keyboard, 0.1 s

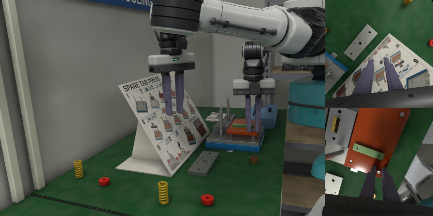R 291 294 931, 0 100 0, 98 0 -21, 15. L 25 193 829, 0 100 0, -89 0 -45, 26. Base. Camera 370, -1 22 98, 100 6 0

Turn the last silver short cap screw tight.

R> r2 q9 z7
